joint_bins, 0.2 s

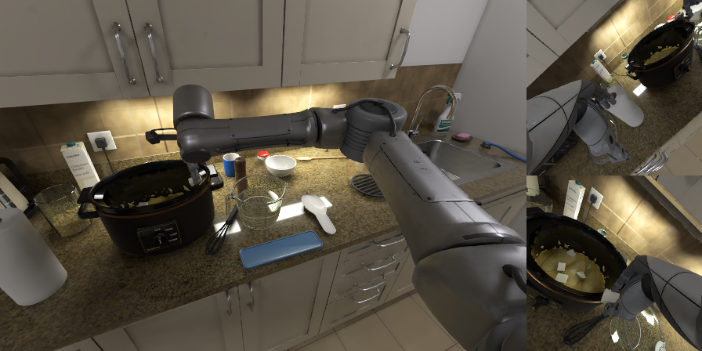R joints 90 47 -74 106 63 -82 81, 698 -61 1165, -3 0 -100, 100 1 -3, 10, tips 15 32 135, 16 70 135, 7 47 78, -11 43 70. L joints 114 105 -103 128 89 -56 38, 551 401 1231, 0 0 -100, -98 19 0, 89, tips 10 1 134, 25 -103 135, 7 -104 135, -11 -104 131. Torso joints 776. Base. Camera 138 -33 1497, 78 -33 -53, -38 -92 0

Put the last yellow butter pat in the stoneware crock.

134 99 125 83 128 132 118 21 128 128 128 128 128 128 128 128 128 128 128 128 128 128 128 129 128 128 128 218 128 128 128 128 128 128 128 128 128 128 128 128 128 128 128 128
